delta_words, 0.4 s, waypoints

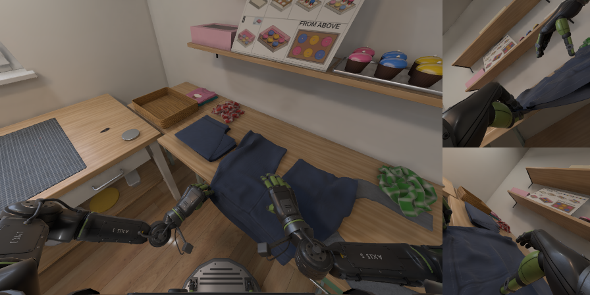R 163 496 253, -8 77 63, -11 -64 76, 93, tips 15 -7 124, 21 101 125, 4 101 125, -13 101 122, -28 101 104. L -46 566 288, 51 61 60, -40 79 -46, 0, tips 15 -39 125, 21 -53 126, 4 -50 125, -13 -47 122, -27 -49 109. Base. Head 0 46. Camera 1438, 0 72 70, 100 0 0

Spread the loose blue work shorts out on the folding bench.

R right 0 close 1t500500500i500500500m500500500r500500500l500500500 L right 5 near 2 cw 1t505463481i498523490m501509495l500499500 B503497512
